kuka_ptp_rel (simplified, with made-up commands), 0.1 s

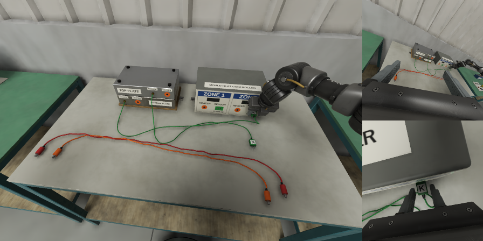R joints 81 33 -91 67 -63 -18 125, 701 -320 53, 37 -3 -93, -7 -100 0, 37. L joints 115 132 -68 124 -59 38 -77, 272 554 402, 88 -38 -29, -30 -91 29, 110. Torso joints 774. Base. Head 3 48. Camera 128 4 618, 67 3 -74, 5 -100 0

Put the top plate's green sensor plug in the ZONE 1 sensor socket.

R: PTP_REL {A1 0.02, A2 0.11, A3 0.03, A4 0.24, A5 -0.05, A6 -0.08, A7 0.11}
L: PTP_REL {A1 0.01, A2 0.03, A3 0.07, A4 0.04, A5 0.00, A6 0.03, A7 0.05}
